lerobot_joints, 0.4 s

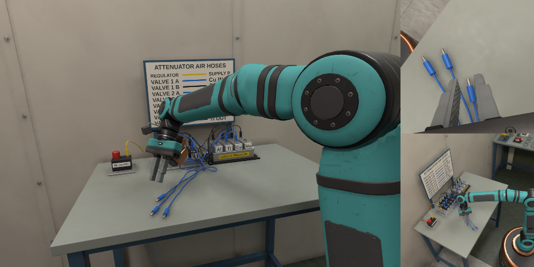R joints -16 5 97 27 92 61, 603 260 80, -34 37 -87, 73 68 0, 20. Camera -80 308 380, 93 -27 -24, -29 -96 -4
{"j1.pos": -16.1, "j2.pos": 4.9, "j3.pos": 97.4, "j4.pos": 26.5, "j5.pos": 92.0, "j6.pos": 60.8, "grip.pos": 18}

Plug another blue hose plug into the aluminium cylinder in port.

{"j1.pos": -15.4, "j2.pos": 6.9, "j3.pos": 102.5, "j4.pos": 30.6, "j5.pos": 90.4, "j6.pos": 54.8, "grip.pos": 18}
